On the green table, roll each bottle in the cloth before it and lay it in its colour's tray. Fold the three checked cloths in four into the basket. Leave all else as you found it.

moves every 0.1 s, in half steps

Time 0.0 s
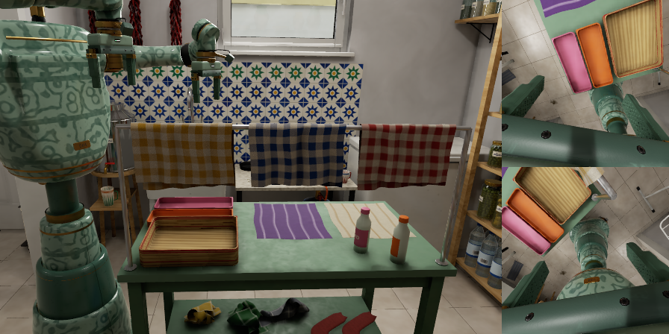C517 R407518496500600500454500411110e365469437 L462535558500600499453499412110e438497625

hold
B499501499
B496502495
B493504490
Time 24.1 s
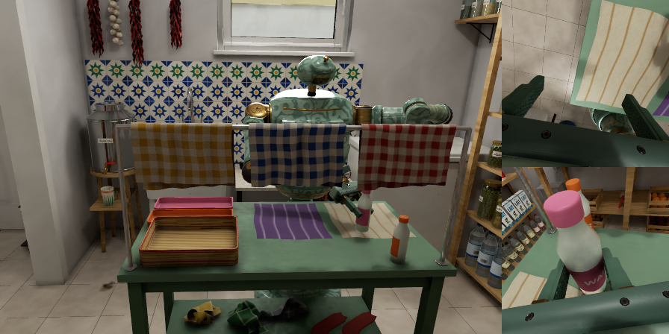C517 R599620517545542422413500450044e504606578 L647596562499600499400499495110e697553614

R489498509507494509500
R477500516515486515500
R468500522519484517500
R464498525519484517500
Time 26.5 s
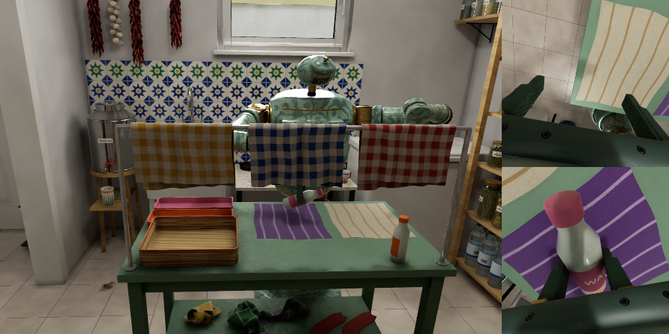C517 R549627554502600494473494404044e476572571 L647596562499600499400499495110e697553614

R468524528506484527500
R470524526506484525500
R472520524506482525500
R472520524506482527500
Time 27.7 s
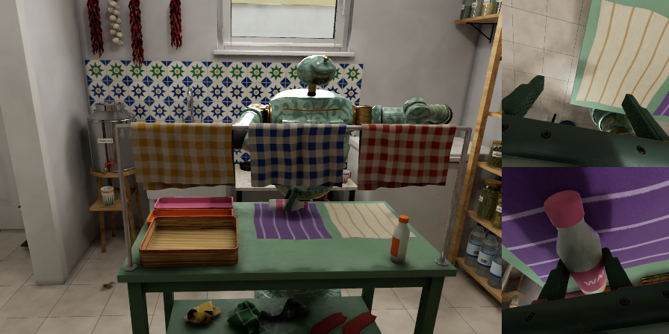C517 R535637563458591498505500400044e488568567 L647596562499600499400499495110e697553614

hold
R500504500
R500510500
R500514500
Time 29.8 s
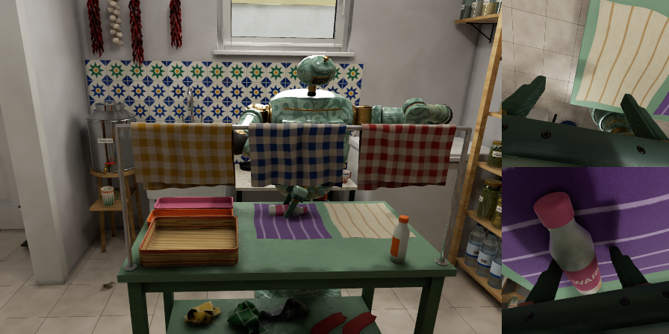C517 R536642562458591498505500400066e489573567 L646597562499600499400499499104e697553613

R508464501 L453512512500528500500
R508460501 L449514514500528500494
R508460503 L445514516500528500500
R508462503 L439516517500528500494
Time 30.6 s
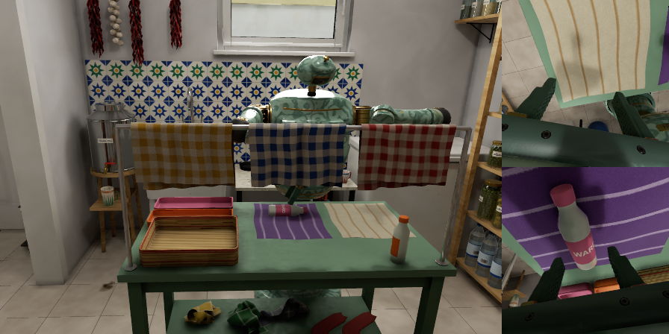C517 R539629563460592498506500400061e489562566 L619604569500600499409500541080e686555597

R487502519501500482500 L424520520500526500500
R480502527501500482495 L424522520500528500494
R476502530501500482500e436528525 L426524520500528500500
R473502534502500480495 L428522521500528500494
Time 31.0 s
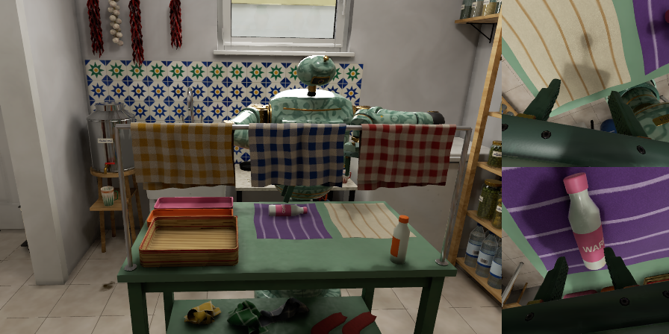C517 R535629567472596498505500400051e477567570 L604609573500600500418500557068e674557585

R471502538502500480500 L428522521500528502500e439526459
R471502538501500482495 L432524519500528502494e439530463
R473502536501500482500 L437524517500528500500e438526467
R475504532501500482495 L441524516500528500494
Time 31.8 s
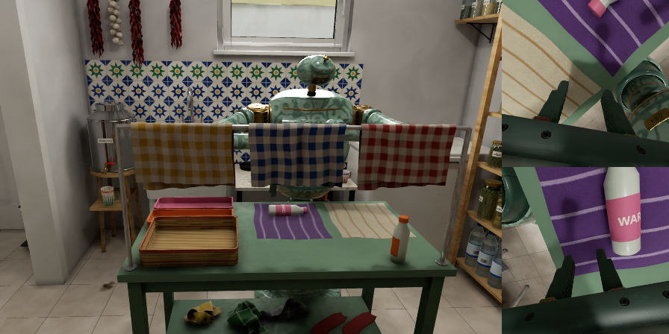C517 R525631581500600500506500400031e452575588 L576621581500600500451500587047e648568573

R493512512 L461532513500522500500
R493514512 L461536513500522502497e460542497
R493516512 L461536513500520502500e464544499
R493518510 L463538511500520500497e462542503
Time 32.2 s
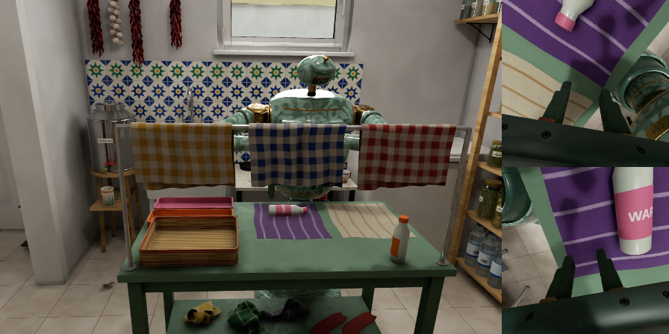C517 R523634583500600500506500400031e451577590 L567629584500600500466500594040e639576572

R493518508 L465536511500520500500e463540505
R493518510 L467534512500522502496
R495518508 L471532510500522502500
R498516506 L475530508498520500497
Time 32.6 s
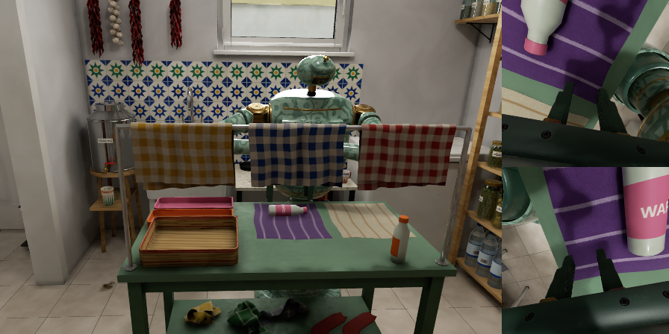C517 R522638585500600500506500400031e449580592 L560637586500600501482499598033e631584573

R498512506 L481524509498520500500
R498510504 L485516507500520500500
L492508503
hold
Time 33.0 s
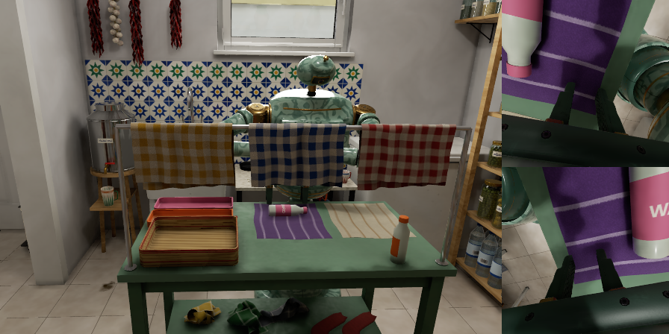C517 R521641585500600500506500400031e449581593 L556641587500600500494500600030e628588574

L500500500500500502500
R500498502
L500498502500500500500
hold
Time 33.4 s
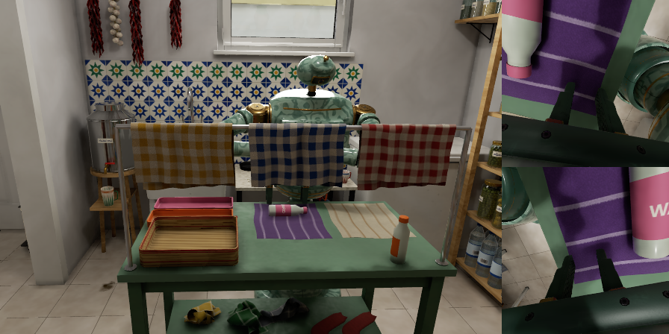C517 R521641586500600500506500400031e449581593 L556641587500600500495500600030e628588574

R500500500 L500500500
R500504500 L500504500
R500508500 L500508500
R500510500 L500510500
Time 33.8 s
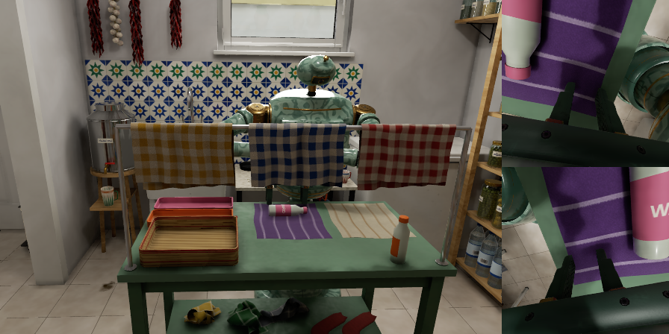C517 R521642585500600500506500400031e449582594 L556642587500600500495500600030e628589575

R500512502 L502510498
R500512502 L502512498
R500510500 L500512500
R502510500 L500510500
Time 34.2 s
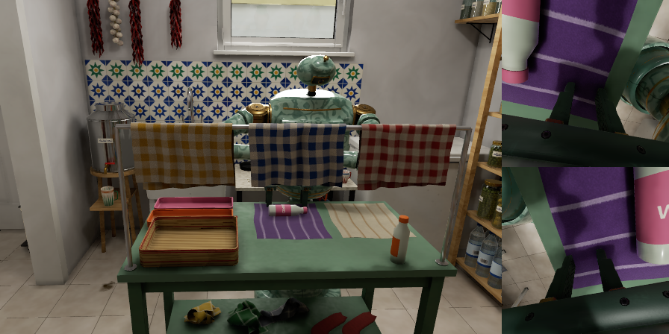C517 R521644585500600500506500400031e449583594 L556644587500600500495500600030e628591575

R502508500 L500508500
hold
hold
hold
R498500500 L500500502
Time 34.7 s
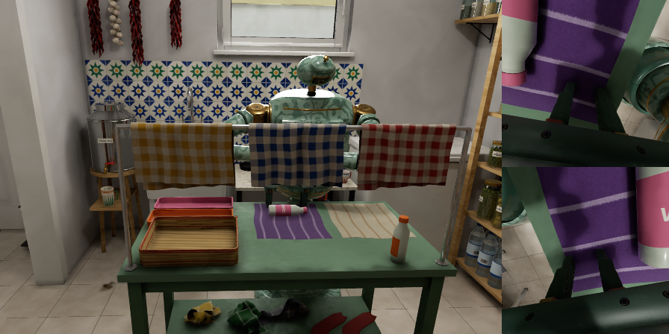C517 R521645585500600500506500400031e449584594 L556646587500600500495500600030e628592576

R500502500 L500502502
R500504502 L500504502
R500504502
hold
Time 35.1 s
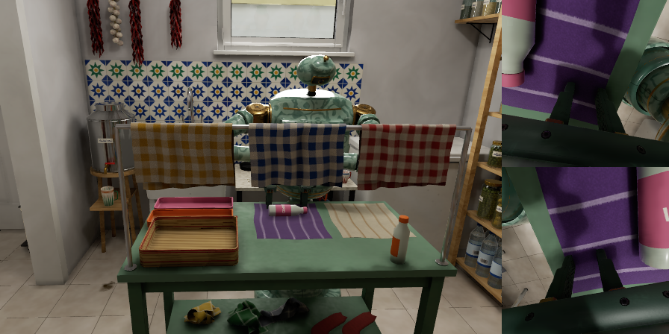C517 R521646585500600500506500400031e449584594 L556646587500600500495500600030e628592576

R500502500500500500497 L500500500
hold
hold
hold
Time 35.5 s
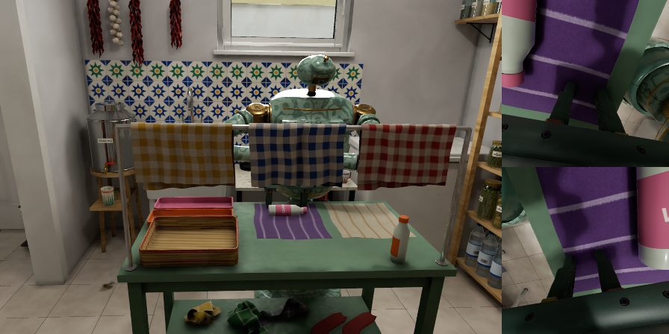C517 R521646585500600500506500400029e449584594 L556646587500600500495500600030e628592576

hold
R500502498500500500495 L500500498500500500494
R500502496 L500500496
R500502496500502500495 L500500494500500500495
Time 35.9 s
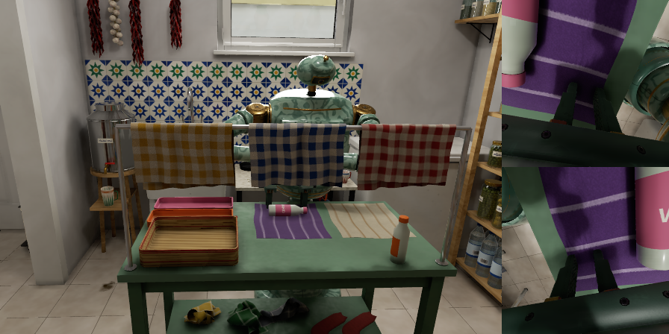C517 R521646585500600500506500400019e449584594 L556646586500600500495500600019e628592576

R500502494 L500500494
R500502494500500500494 L500502496500500500495
R500502494 L500502496
R500502494500500500496 L502502494500500500495
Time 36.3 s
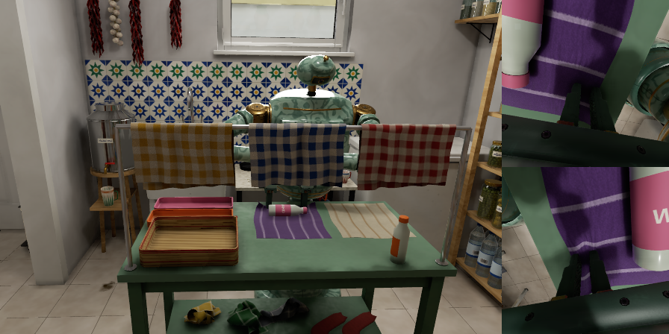C517 R522646584500600500505500400009e449584594 L556646585500600500495500600009e628592576

R500502494 L500502494
R498502494500500500497 L500502494498500500497
R498502494 L500502494
R500502494500500502497 L500502494500500500497e502508502
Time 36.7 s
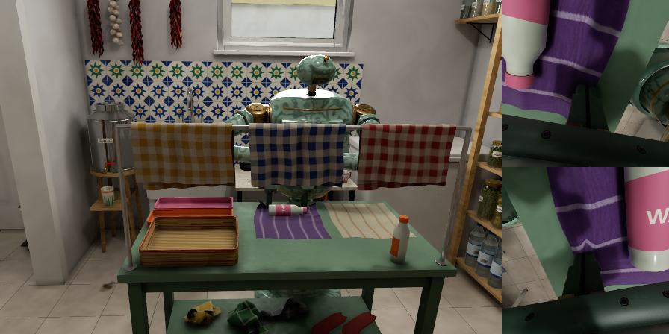C517 R522646582501600500505500400001e450584594 L556646584500600500495500600000e629592576

R500502494 L500502494e502508502
Le500504502
hold
hold
R500502500500500500504
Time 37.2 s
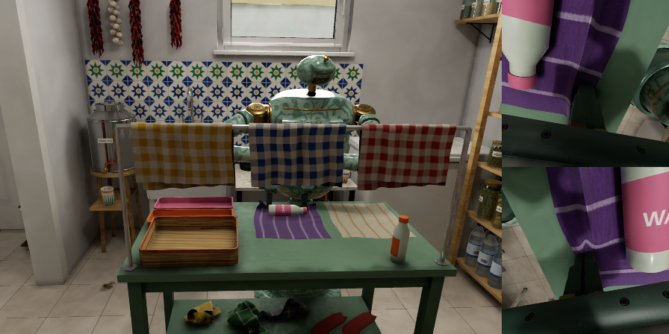C517 R522646582500600500506500400001e450584593 L556646583499600500495500600000e629593576

hold
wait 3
R498492498 L500492498
R500482496 L502482498
R500476496 L500474496
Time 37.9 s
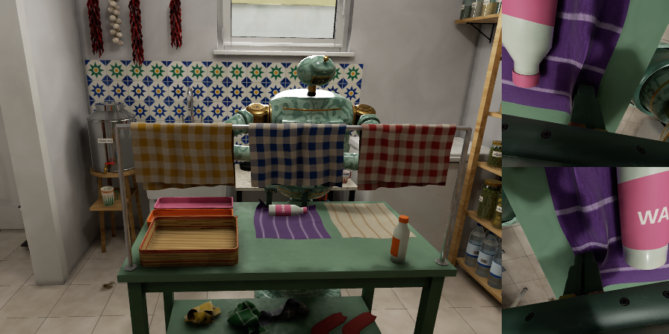C517 R522644581500600500506500400001e450583593 L556645583499600500495500600000e629592576

R500474494 L500472494
R501474492 L500472494
R501474488 L501474490
R501476486 L501476486
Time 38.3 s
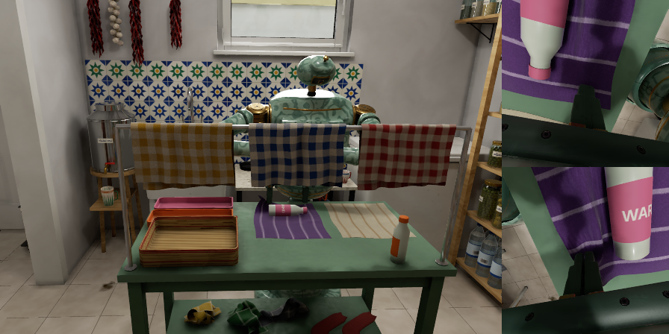C517 R522639579500600500506500400001e450579592 L557639581500600500495500600000e629587574

R501478484 L501480484
R501482482 L501484482
R502486480 L502486480
R502490478 L502488478
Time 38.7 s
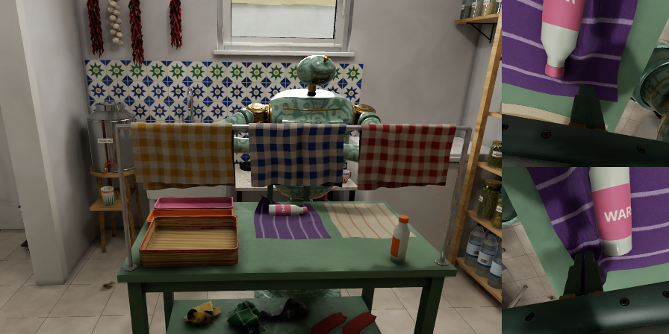C517 R522635575500600500506500400001e451577590 L557635577500600500495500600000e630584573

R502490478 L502490478
R502492480 L501492482e498502500
R501494486 L501494486
R500496494498500500500
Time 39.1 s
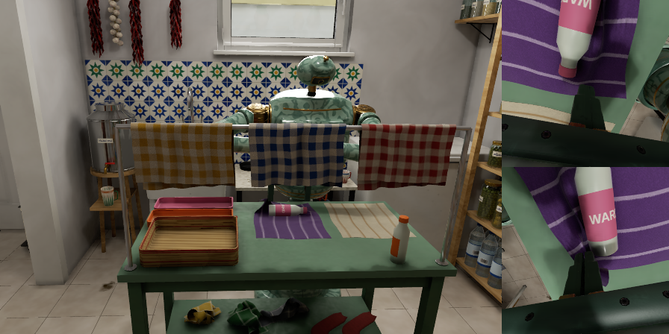C517 R522633571500600501506501400001e452576589 L557633573500600500495500600000e630583573

R500498498
hold
hold
R500500502
hold
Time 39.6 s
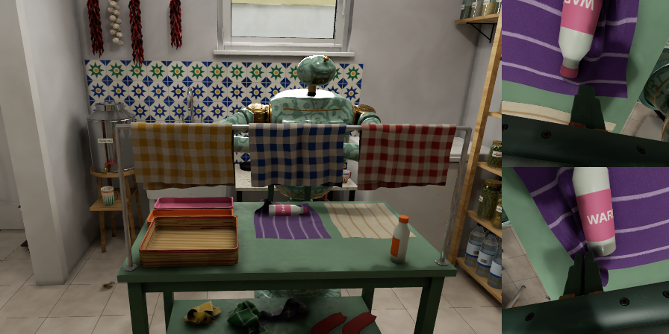C517 R522633571500600500506500400001e451576589 L557633572500600500495500600000e630583573

L499502508500500500513
L497506518
L496512528500500500527
L497514536
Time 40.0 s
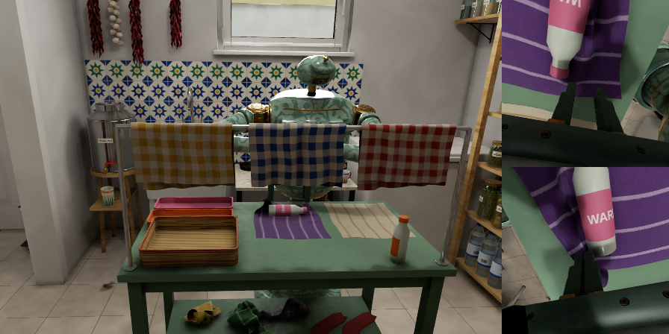C517 R522633571500600500506500400001e451576589 L556635577500600500495500600027e629584573

L497516534500500500513
L498516526
L499518518
L499520512
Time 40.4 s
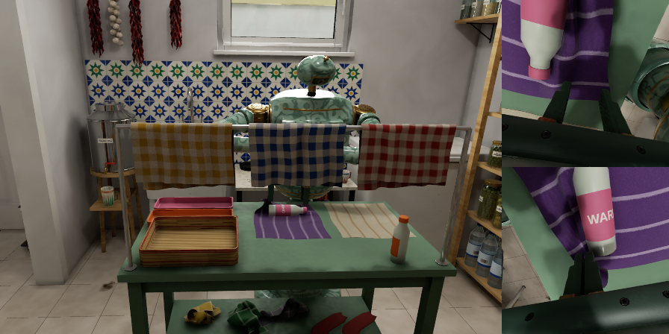C517 R522633571500600500506500400001e451576589 L556639582500600500495500600040e628586574

L500520506
L500522502
L500524502e499524510
L502522502e499524510
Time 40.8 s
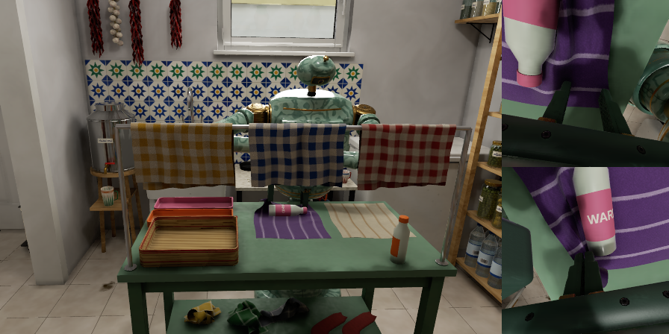C517 R522633571500600500506500400001e451576589 L556644583500600500495500600040e628591575

L502518502
L500514502
L500508502
hold
hold
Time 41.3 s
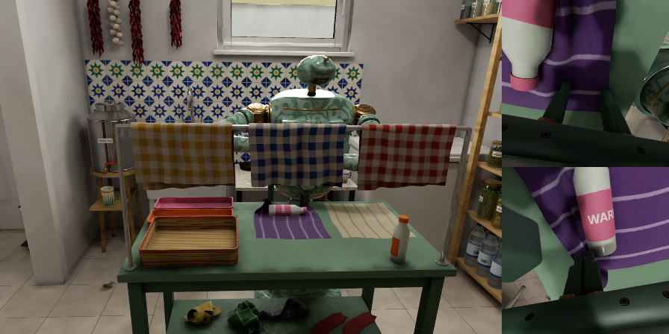C517 R522633571500600500506500400001e451576589 L556646583499600500495500600040e629593576

L500504500500500500494
L500504498
L500504496500500498495
hold
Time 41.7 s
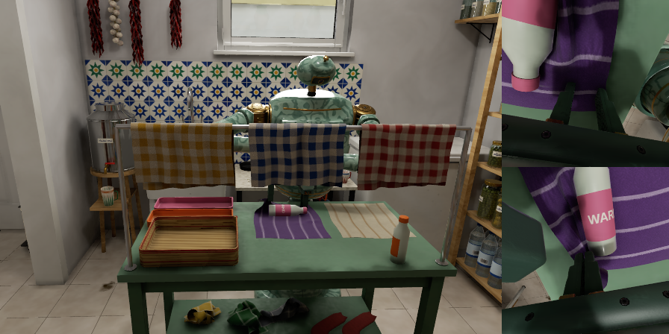C517 R522633571500600500506500400001e451576589 L556646582500600500494500600029e628593576

L500504496500500500494
L502504496
L502504496500500500495
L502504496
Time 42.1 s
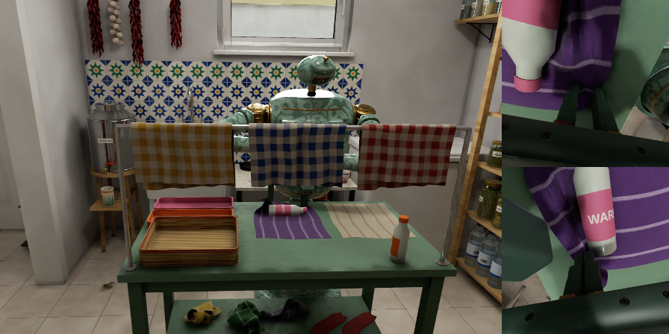C517 R522633571500600500506500400001e451576589 L556646582500600500495500600019e629593576

L500504496498500500495
L500504494
L502504496500500500495
L502504496
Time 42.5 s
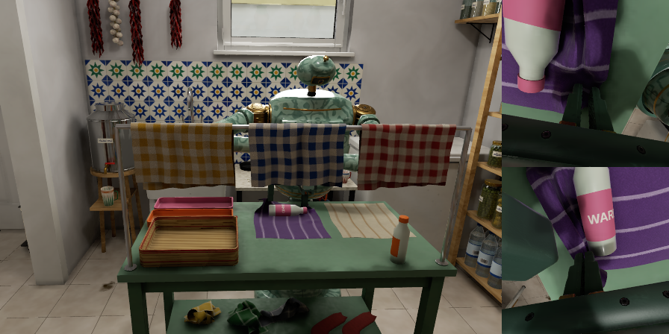C517 R522633571500600500506500400001e451576589 L556646581499600500495500600011e629593576

L502504496500500498497
L502504494
L500506494500500500497
hold
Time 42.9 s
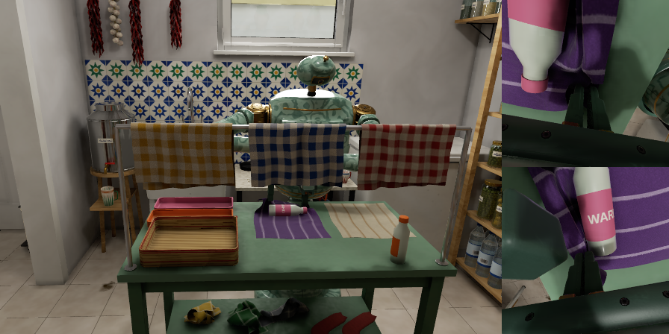C517 R522633571500600500506500400001e451576589 L556646580499600500495500600006e629593576

hold
hold
L502506498498500498497
L502506498498500498504
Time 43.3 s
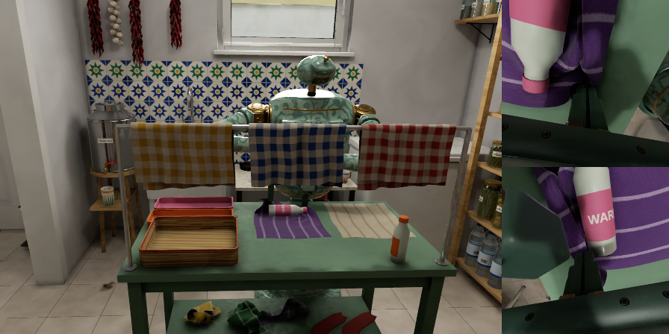C517 R522633571500600500506500400001e451576589 L556646580500600500495500600002e629593576

L500506500500500500504
hold
hold
hold
L502498498
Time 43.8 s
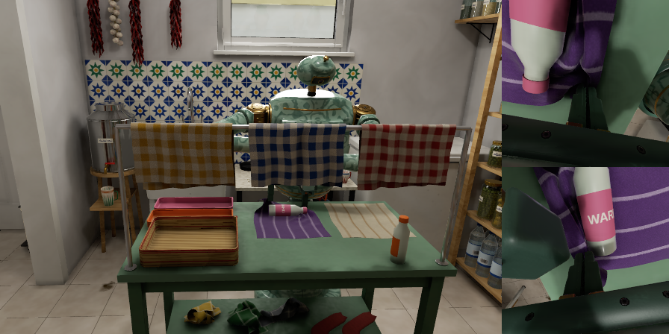C517 R522633571500600500506500400001e451576589 L556646580499600500495500600002e629593576

L504490498
L504480500
L506474500
L506476498
